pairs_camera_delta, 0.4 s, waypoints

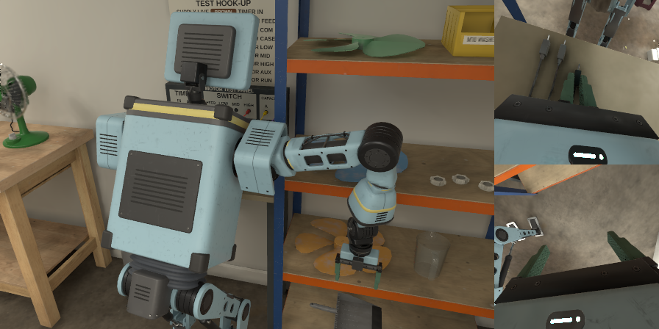R 353 374 1258, 3 90 43, 93 13 -34, 110. L -31 59 1645, -15 96 -26, -97 -9 22, 11. Base. Camera 1611, -3 -90 -44

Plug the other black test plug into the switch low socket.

R: position x=+0 y=-1 z=+0 rotation rx=+0.1 ry=+0.5 rz=-0.1 | L: position x=-4 y=-4 z=-15 rotation rx=+0.2 ry=-0.2 rz=+0.0 grip=-11 | base forward=+0 left=+0 turn_left=+0.0
